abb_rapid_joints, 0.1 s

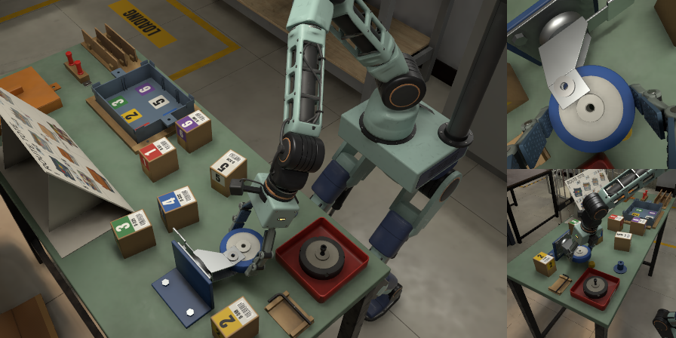R joints 34 37 65 108 -65 54 -99, 570 84 68, 37 -12 -92, -32 -95 0, 99. Torso joints 272. Base. Camera 943 583 1025, -41 -52 -75, -79 61 1
MoveAbsJ [33.9,37.2,65.3,108.4,-65.4,54.0,-98.9], vmax, fine, tool0;
g_MoveTo 99.3;
Set_torso [272.4];
Set_base [0.0,0.0,0.0];

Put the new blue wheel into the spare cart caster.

MoveAbsJ [33.6,37.4,65.1,108.2,-65.6,53.9,-98.9], vmax, fine, tool0;
g_MoveTo 84.8;
Set_base [-0.1,0.1,0.0];
